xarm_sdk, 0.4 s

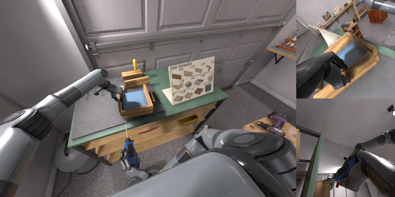R 282 23 56, 100 -7 1, 5 82 56, 36, tips 16 23 123, 26 73 125, 6 77 124, -15 69 121. L 639 16 84, -1 4 -100, 13 99 4, 8, tips 17 -33 123, 24 -58 125, 6 -57 125, -13 -57 121. Base. Camera 125 -26 634, 62 -22 -75, -33 -94 0
right.set_servo_cartesian([282.2, 22.6, 56.5, 88.9, 55.7, 85.0])
right.set_gripper_position(319)
right.move_thumb(16.3, 22.8, 123.3)
right.move_index(25.9, 73.3, 124.7)
right.move_middle(5.6, 77.4, 124.2)
right.move_ring(-14.6, 69.3, 121.5)
left.set_servo_cartesian([639.4, 16.3, 83.8, 177.8, -0.7, 172.7])
left.set_gripper_position(72)
left.move_thumb(16.9, -33.0, 123.4)
left.move_index(24.5, -57.9, 124.9)
left.move_middle(5.6, -57.4, 125.0)
left.move_ring(-13.4, -56.6, 121.4)
base.move(0.0, 0.0, 0.0)

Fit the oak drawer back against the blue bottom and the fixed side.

right.set_servo_cartesian([281.9, 22.7, 57.1, 88.9, 55.7, 85.0])
right.set_gripper_position(189)
right.move_thumb(23.1, 66.9, 104.2)
right.move_index(23.0, 43.7, 114.6)
right.move_middle(5.6, 61.5, 119.3)
right.move_ring(-14.7, 69.2, 121.4)
left.set_servo_cartesian([637.5, 16.5, 73.1, 177.2, -0.7, 171.9])
left.set_gripper_position(0)
left.move_thumb(23.8, -78.5, 96.6)
left.move_index(22.4, -30.3, 110.7)
left.move_middle(5.6, -38.4, 114.0)
left.move_ring(-12.5, -49.2, 118.4)
base.move(0.1, 0.0, 0.0)
